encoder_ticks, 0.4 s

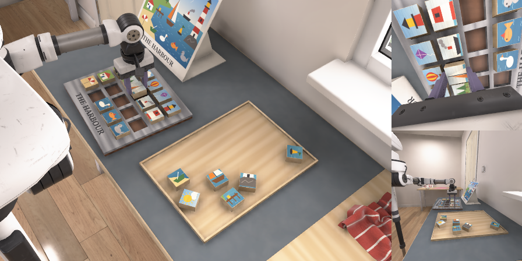R joints -83 85 90 106 94 91 81, 665 244 51, 0 -1 -100, -97 23 0, 44. Torso joints 583. Base. Camera 100 -552 982, 47 44 -76, 71 -71 3
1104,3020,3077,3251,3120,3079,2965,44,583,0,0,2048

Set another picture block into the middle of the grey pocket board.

1104,3019,3080,3251,3123,3076,2963,34,583,0,0,2048
